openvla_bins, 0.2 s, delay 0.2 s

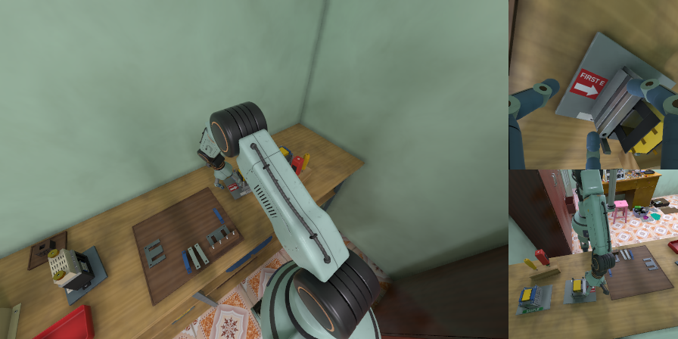R -124 63 897, 24 55 80, 82 -55 13, 87, tips 0 -52 147, 45 26 147, -45 26 147. Base. Camera 768, 0 -68 -73

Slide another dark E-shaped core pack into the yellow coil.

129 127 128 128 128 128 158 128 128 128 128 128 128 128 128 128 128 128 128
